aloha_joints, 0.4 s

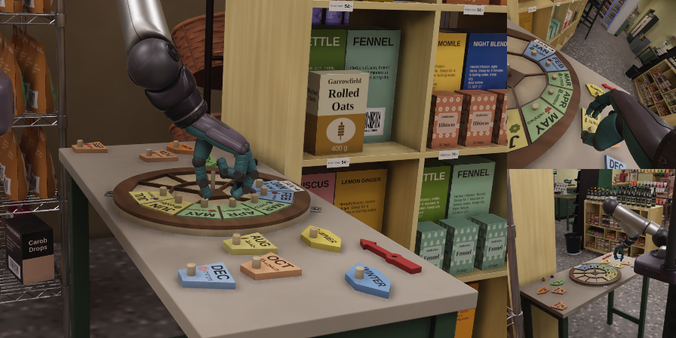R joints -20 63 -58 124 -51 -55 70, 457 -166 88, 1 2 -100, 98 -21 1, 32, tips 14 23 124, 24 70 126, 6 70 125, -10 40 66, -21 39 60. Torso joints 688. Base. Camera 0 -1224 437, 42 87 -26, 90 -42 5
[-0.342, 1.107, -1.008, 2.159, -0.887, -0.968, 1.216, 0.34, 0.014, 0.023, 0.124, 0.024, 0.070, 0.126, 0.006, 0.070, 0.125, -0.010, 0.040, 0.066, -0.021, 0.039, 0.060, 0.688, 0.000, 0.000, 0.000]

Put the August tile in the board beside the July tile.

[-0.367, 1.131, -0.919, 2.082, -0.726, -0.505, 1.607, 0.34, 0.014, 0.022, 0.124, 0.024, 0.071, 0.125, 0.006, 0.070, 0.125, -0.010, 0.040, 0.066, -0.021, 0.039, 0.060, 0.688, 0.000, 0.000, 0.000]
